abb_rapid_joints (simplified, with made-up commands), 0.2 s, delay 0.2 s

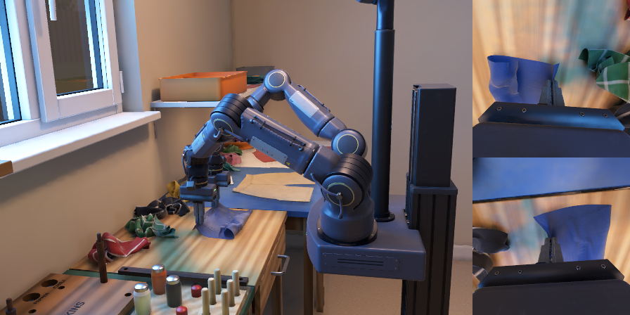R joints 5 49 12 88 -38 51 -61, 535 -185 805, 2 0 -100, -100 0 -2, 2. L joints -14 64 18 73 -41 59 -41, 540 -23 804, 1 -1 -100, 100 0 1, 2. Torso joints 469. Base. Camera 44 1354 1353, 25 -94 -23, -97 -25 -4
T_ROB_R: MoveAbsJ [5.5,48.5,11.9,87.7,-38.5,51.1,-61.3], v10, fine, tool0;
T_ROB_R: g_MoveTo 2.1;
T_ROB_L: MoveAbsJ [-13.9,64.1,17.9,72.8,-41.2,59.4,-41.0], v10, fine, tool0;
T_ROB_L: g_MoveTo 2.1;
Set_torso [469.0];
Set_base [0.0,0.0,0.0];

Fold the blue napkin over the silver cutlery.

T_ROB_R: MoveAbsJ [4.9,45.7,11.7,90.9,-39.0,49.7,-60.0], v80, fine, tool0;
T_ROB_R: g_MoveTo 5.1;
T_ROB_L: MoveAbsJ [-15.1,61.2,17.4,76.8,-42.0,57.6,-38.5], v80, fine, tool0;
T_ROB_L: g_MoveTo 5.2;
Set_base [-0.2,0.2,0.0];
